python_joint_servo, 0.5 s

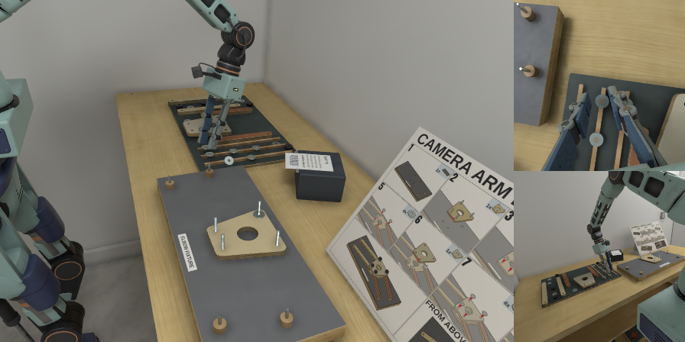R joints 1 52 5 81 -12 66 -13, 522 -13 67, -32 -13 -94, -39 92 0, 30. Torso joints 440. Base. Camera 302 -897 541, 33 78 -53, 93 -36 5
arm.servo_j([0.017, 0.916, 0.089, 1.422, -0.205, 1.151, -0.235])
arm.gripper.move(0.030)
torso.move(0.440)
base.move(0.000, 0.000, 0.000)

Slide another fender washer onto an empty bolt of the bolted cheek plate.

arm.servo_j([0.020, 0.927, 0.089, 1.424, -0.205, 1.134, -0.236])
